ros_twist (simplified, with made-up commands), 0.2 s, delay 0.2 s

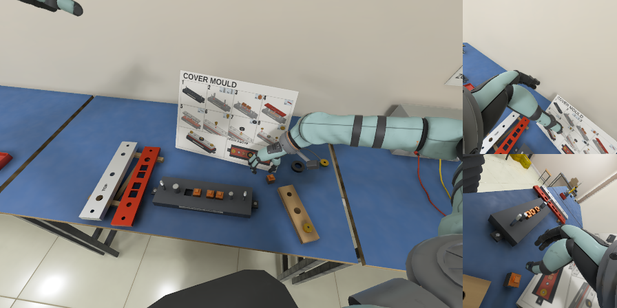R 427 -225 83, 1 3 -100, 30 95 3, 36, tips 12 15 104, 20 64 105, 5 64 106. L 461 98 511, 41 -75 -52, -86 -51 7, 81, tips 13 10 103, 18 -89 104, 3 -89 105. Base. Head -16 45. Camera 127 -23 580, 60 -19 -77, -27 -96 3

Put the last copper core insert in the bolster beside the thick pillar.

right_twist: {linear: {x: -0.005, y: -0.080, z: -0.013}, angular: {x: 0.01, y: 0.00, z: 0.56}}
right_gripper: {position: 0.036}
right_thumb: {thumb_x: 0.000, thumb_y: 0.000, thumb_z: 0.000}
right_index: {index_x: 0.000, index_y: 0.000, index_z: 0.000}
right_middle: {middle_x: 0.000, middle_y: 0.000, middle_z: 0.000}
left_twist: {linear: {x: 0.000, y: 0.000, z: 0.000}, angular: {x: 0.00, y: 0.00, z: 0.00}}
left_gripper: {position: 0.081}
left_thumb: {thumb_x: 0.000, thumb_y: 0.000, thumb_z: 0.000}
left_index: {index_x: 0.000, index_y: 0.000, index_z: 0.000}
left_middle: {middle_x: 0.000, middle_y: 0.000, middle_z: 0.000}
cmd_vel: {linear: {x: 0.000, y: 0.000}, angular: {z: 0.00}}
head: {pan: 0.00, tilt: 0.00}
